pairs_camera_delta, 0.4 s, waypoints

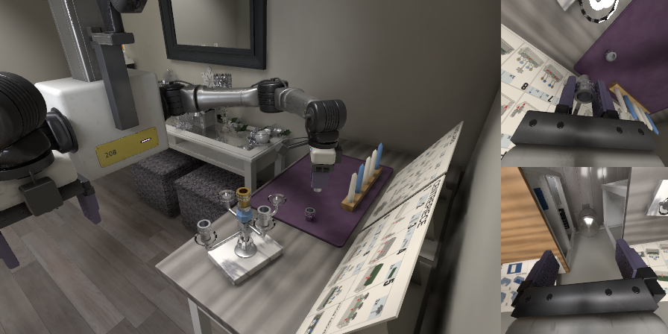R -276 90 389, 2 87 48, 62 -39 68, 94. L 178 34 730, 3 88 48, 13 -48 87, 29. Base. Camera 593, -2 -88 -48

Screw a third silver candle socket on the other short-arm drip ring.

R: position x=+0 y=+0 z=+0 | L: position x=-45 y=-56 z=-48 rotation rx=-0.2 ry=-9.6 rz=-5.0 grip=-29
